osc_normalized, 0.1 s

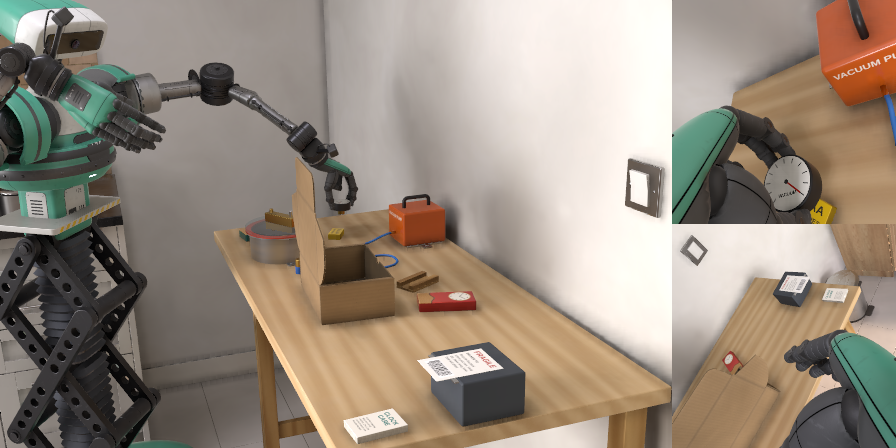R 439 -349 455, 36 82 -45, 77 -53 -35, 96, tips 15 -12 123, 21 106 124, 4 106 125, -13 107 122, -28 104 102. L 583 382 103, 1 0 -100, -57 -82 -1, 42, tips 15 -18 124, 24 -75 126, 5 -74 125, -10 -41 58, -21 -40 53. Base. Camera 1157 -1574 659, -28 92 -29, 96 28 -4

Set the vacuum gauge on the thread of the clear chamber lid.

[0.000, 0.000, 0.000, 0.000, 0.000, 0.000, -1.00, 0.000, 0.000, 0.000, 0.000, 0.000, 0.000, 0.000, 0.000, 0.000, 0.000, 0.000, 0.000, 0.000, 0.000, 0.000, -0.105, -0.083, 0.058, -0.001, -0.002, 0.095, 0.44, 0.000, 0.000, 0.000, 0.000, 0.000, 0.000, 0.000, 0.000, 0.000, 0.000, 0.000, 0.000, 0.000, 0.000, 0.000, 0.000, 0.000, 0.000]
